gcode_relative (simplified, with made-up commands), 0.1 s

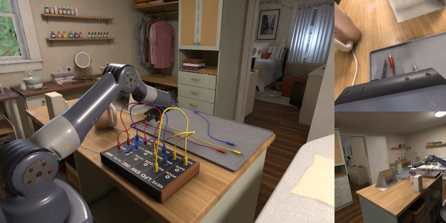R 676 255 34, -3 75 -67, 100 4 0, 23. Base. Camera -20 -544 470, 69 64 -34, 68 -74 -1

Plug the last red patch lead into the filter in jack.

G91 G1 X0.1 Y-0.5 Z-3.0
